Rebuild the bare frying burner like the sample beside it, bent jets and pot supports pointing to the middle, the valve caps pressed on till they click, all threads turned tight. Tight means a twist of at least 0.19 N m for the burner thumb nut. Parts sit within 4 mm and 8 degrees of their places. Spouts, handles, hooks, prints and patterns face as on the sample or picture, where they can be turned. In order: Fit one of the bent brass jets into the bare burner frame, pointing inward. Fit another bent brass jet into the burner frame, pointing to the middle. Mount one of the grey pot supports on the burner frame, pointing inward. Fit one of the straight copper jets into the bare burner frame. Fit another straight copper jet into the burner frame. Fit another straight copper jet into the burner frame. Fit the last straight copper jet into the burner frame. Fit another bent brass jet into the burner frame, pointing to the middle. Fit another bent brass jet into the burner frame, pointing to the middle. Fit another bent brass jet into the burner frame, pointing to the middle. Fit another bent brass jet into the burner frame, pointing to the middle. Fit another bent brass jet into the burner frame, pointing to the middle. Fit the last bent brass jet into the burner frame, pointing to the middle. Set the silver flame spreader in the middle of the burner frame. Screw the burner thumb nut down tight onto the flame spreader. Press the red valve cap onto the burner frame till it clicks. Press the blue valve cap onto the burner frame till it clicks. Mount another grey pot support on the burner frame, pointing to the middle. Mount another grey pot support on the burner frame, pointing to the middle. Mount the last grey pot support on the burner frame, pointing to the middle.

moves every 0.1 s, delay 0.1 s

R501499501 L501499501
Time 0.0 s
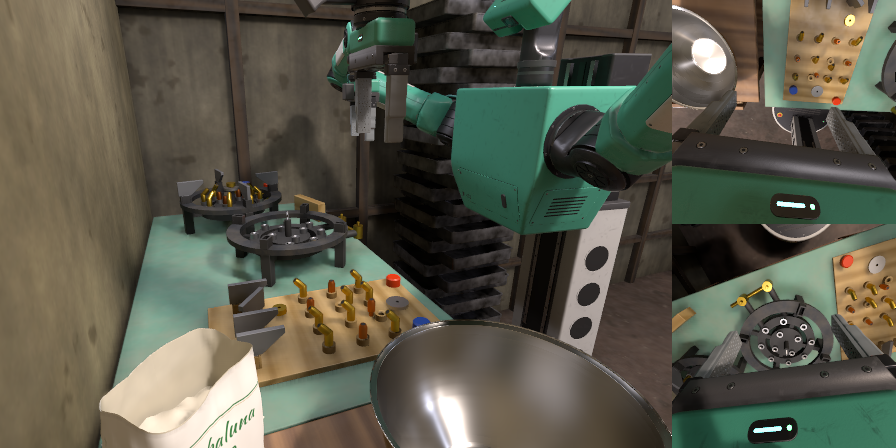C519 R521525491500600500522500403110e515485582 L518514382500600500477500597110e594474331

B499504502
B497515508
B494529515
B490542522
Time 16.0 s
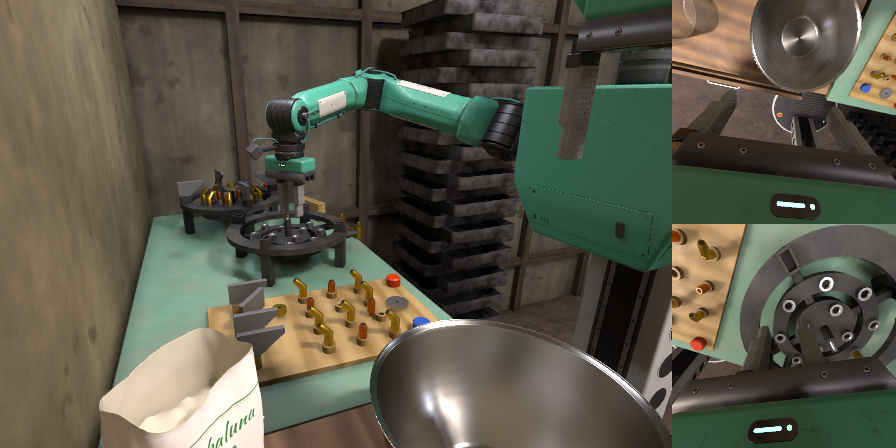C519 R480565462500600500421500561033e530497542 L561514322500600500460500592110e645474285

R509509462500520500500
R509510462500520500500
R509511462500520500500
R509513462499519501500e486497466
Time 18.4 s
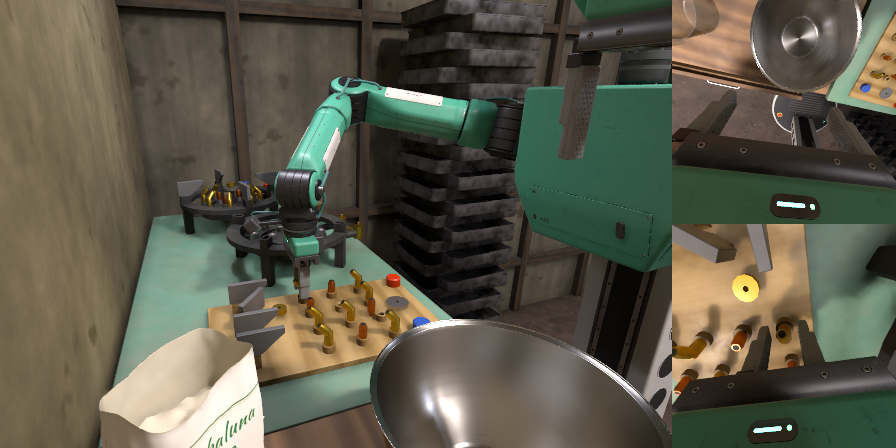C519 R487596429500600500469500595033e514504510 L561514322500600500460500592110e645474285

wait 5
R501499501
R501500502
hold
hold
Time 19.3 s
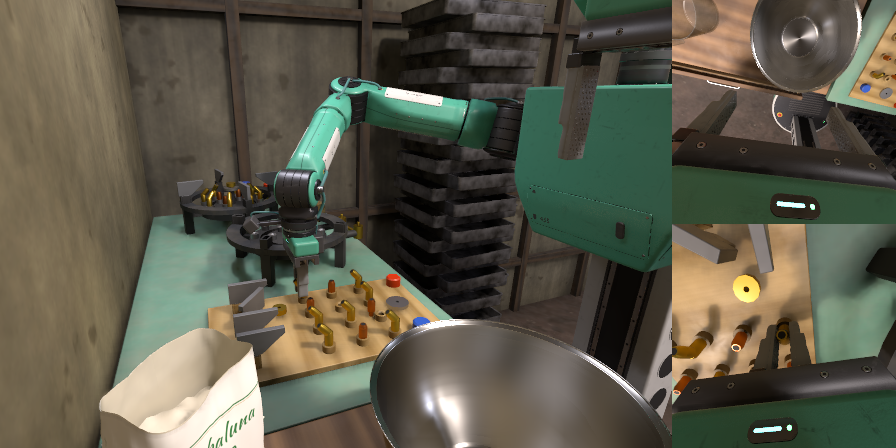C519 R487596429500600500468500595013e514504510 L561514322500600500460500592110e645474285

hold
R501488501
R501474503e504486504
R500459510500498500500e508480513
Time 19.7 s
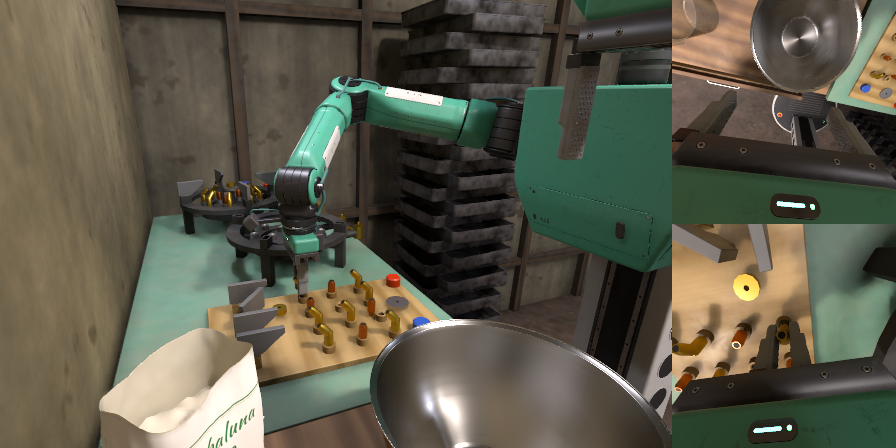C519 R487593429500600500468500595013e514503510 L561514322500600500460500592110e645474285

R500452520500496500500e511480522
R500455534500492500500
R500464545500490500500
R500474552500488500500
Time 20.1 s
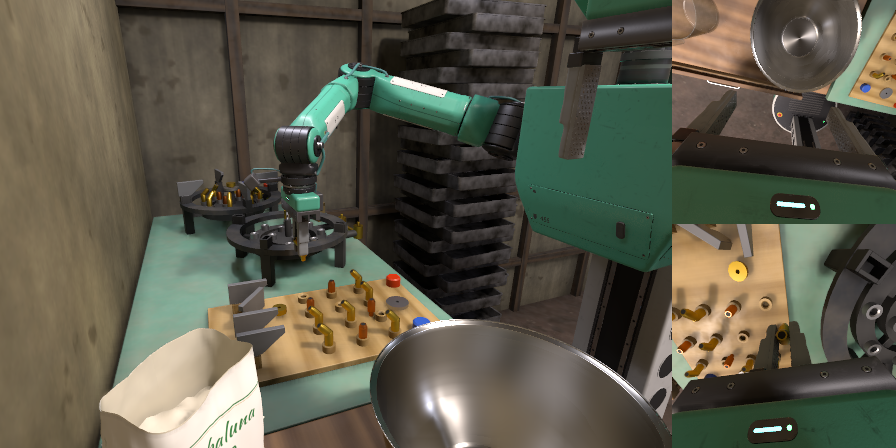C519 R487575440500600500460500592013e519495521 L561514322500600500460500592110e645474285

R500480555500487500500
R500485558501486499500e525506545
R500488558501486499500e526508542
R500490558500487500500e528512541
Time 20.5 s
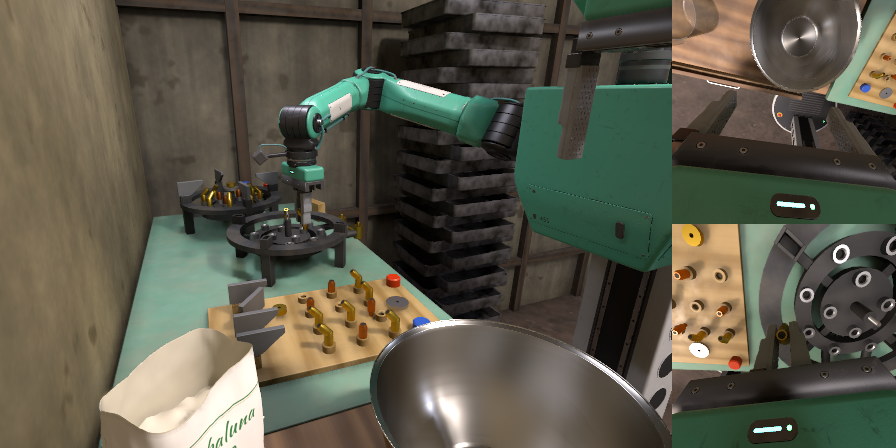C519 R486568463500600499443500582013e530497541 L561514322500600500460500592110e645474285

R499492558500487500500
R500496559501486500500
R500500558501486500500
R500509553501488500500
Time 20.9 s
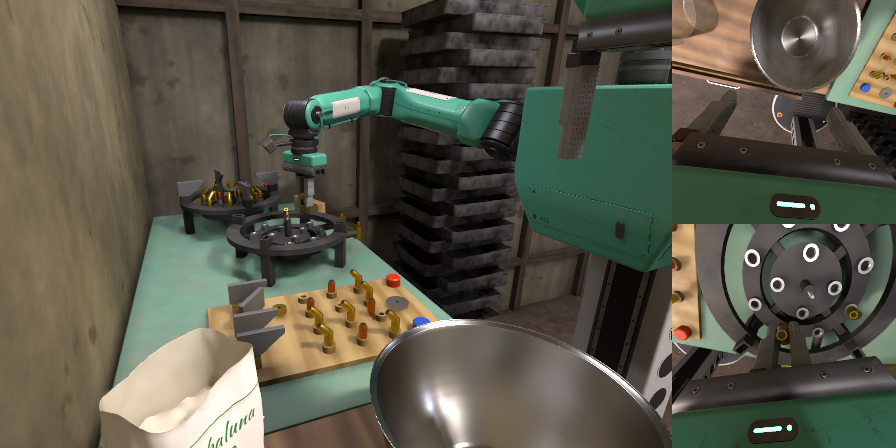C519 R486566488500600499428500569013e543503559 L561514322500600500460500592110e645474285

R500518545501489500500
R501523527
R501521510500497500500
R501512501
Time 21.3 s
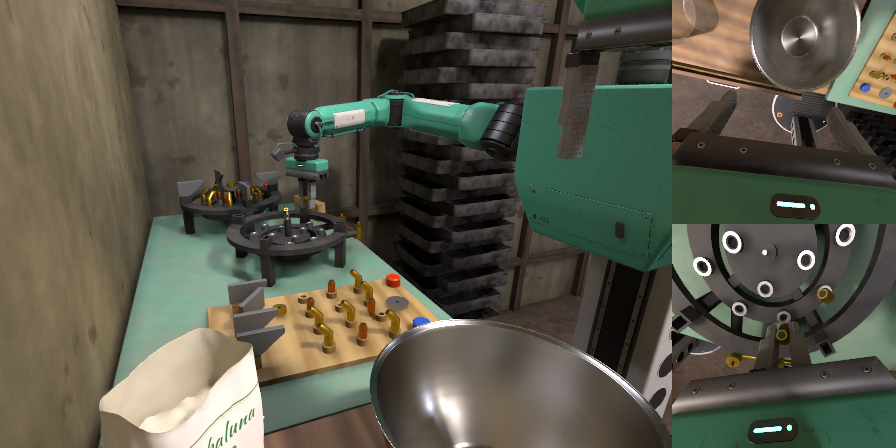C519 R486574503500600500420500560013e552512568 L561514323500600500460500592110e645474285

hold
hold
hold
hold
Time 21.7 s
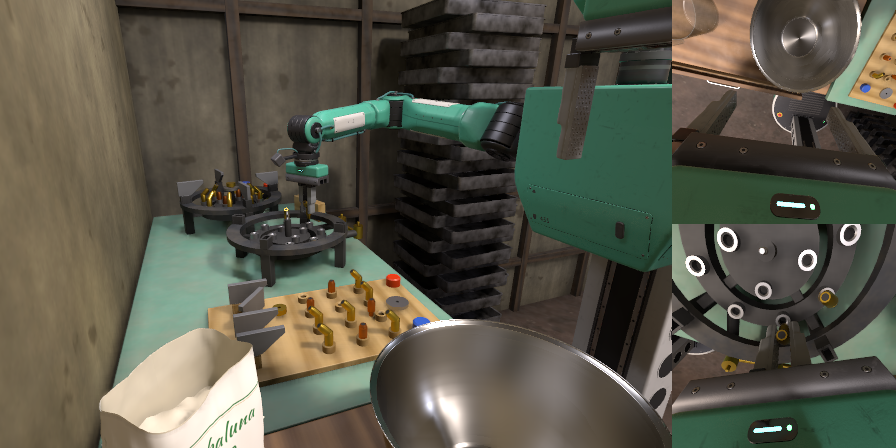C519 R486576503500600500420500559013e553513568 L561514322500600500460500592110e645474285

R501499499
R501499498
hold
hold
hold
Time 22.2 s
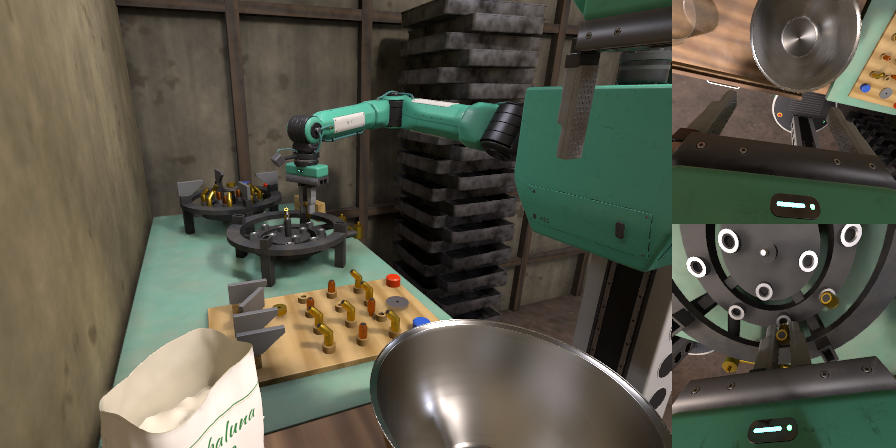C519 R486576503500600499420500559013e552513568 L561514322500600500460500592110e645474285

R501502500
R502506500
R502508500
R502507500
R501508499
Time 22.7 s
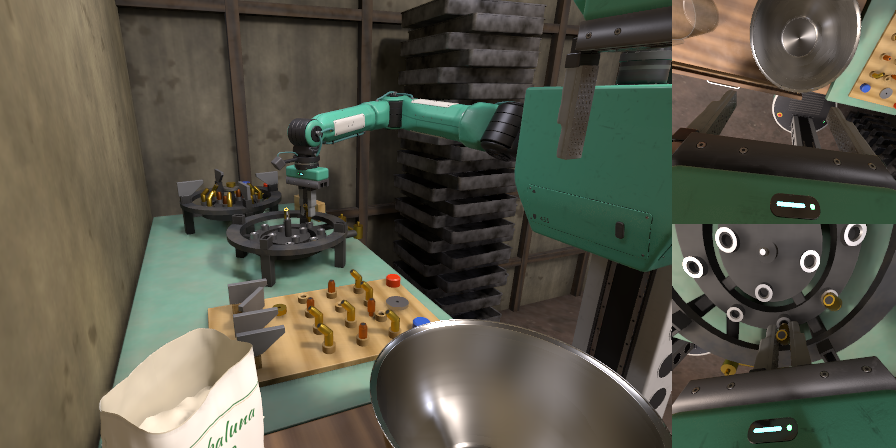C519 R486578503500600500420500559013e552513568 L561514322500600500460500592110e645474285

R501508499
R501505500
hold
hold
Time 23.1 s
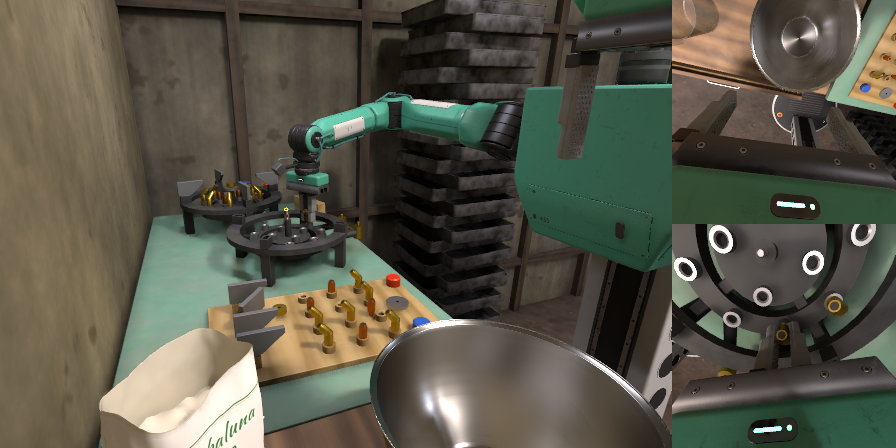C519 R486581503500600500420500559013e552514568 L561514322500600500460500592110e645474285

R501499500500500500514
hold
hold
R501499500
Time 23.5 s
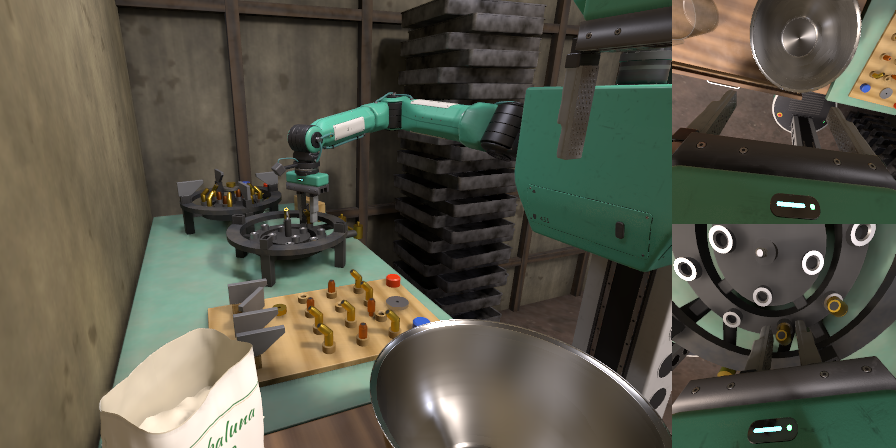C519 R486581503500600499420501559027e552514568 L561514322500600500460500592110e645474285

R501494500
R501484500
R500470496
R499457489
R497456476500498500500
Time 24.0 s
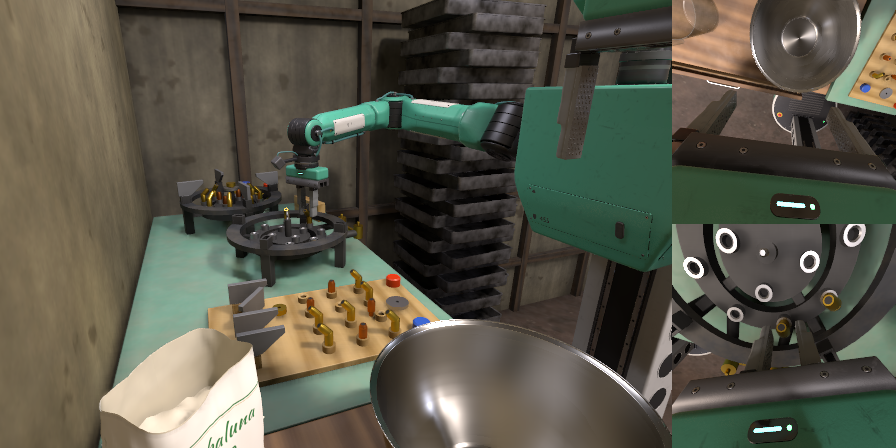C519 R486575502500600499420500559027e552513568 L561514322500600500460500592110e645474285

R494465461500496501500
R491479451501495500503
R490491446500495500500e465477461
R490500444500495500500e466479458
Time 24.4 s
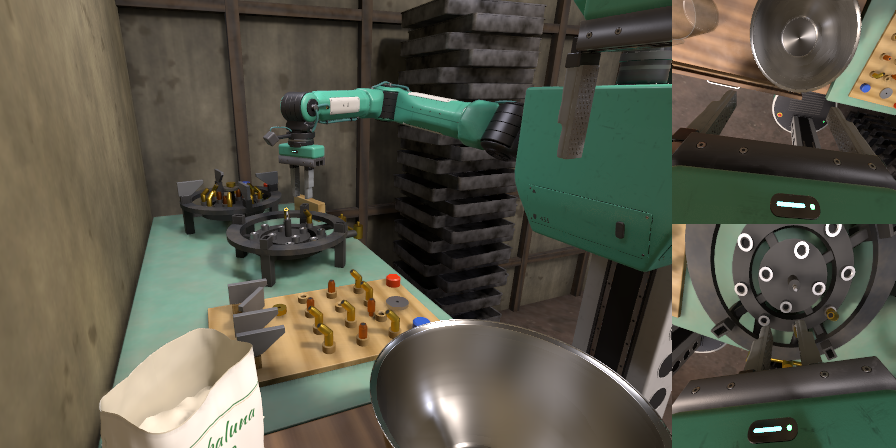C519 R483561488500600500417500556030e543506560 L561514322500600500460500592110e645474285

R491504444500495500500e468484457
R491507444500495500500e469489454
R490509445499495501500e472493454
R490509446499495501500
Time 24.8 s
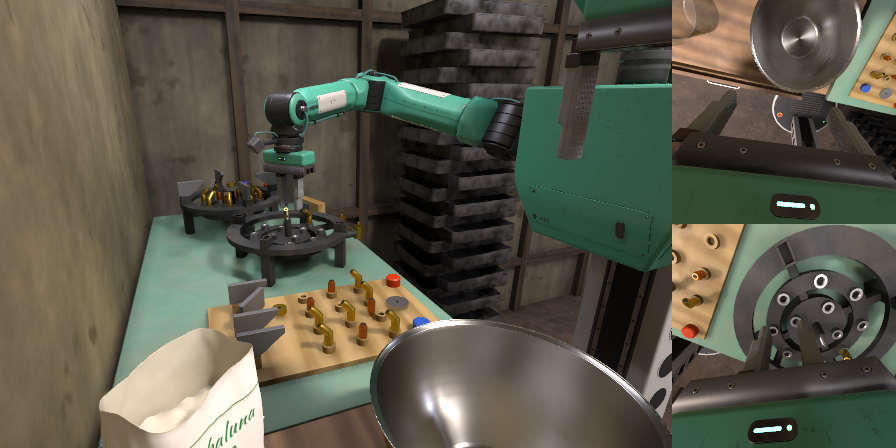C519 R478562464500600500413500549030e530498542 L561514322500600500460500592110e645474285

R490509446499495501500
R491510445500495500500
R491510445500494500500
R490512445500494500500
